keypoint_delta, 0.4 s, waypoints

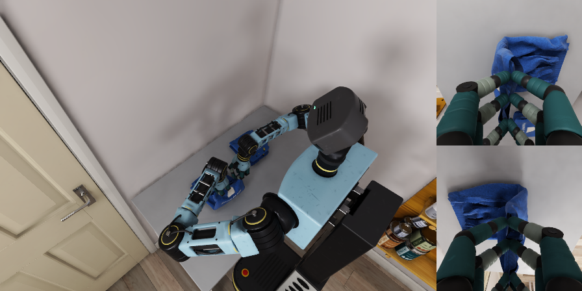R 77 981 646, -16 99 -3, 68 9 -73, 0, tips 18 -10 129, 19 6 128, -19 5 128, -19 -5 128. L -9 972 563, 4 99 16, -70 -9 71, 0, tips 19 10 129, 19 -5 128, -19 -7 129, -19 8 129. Base. Camera 1146, -1 76 65, 100 2 0

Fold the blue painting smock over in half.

R492500508498500504497501504t500516492i500477486m500477486r500523485 L492500509495499501496500502t500484492i500525484m500525485r500474483 B500500500
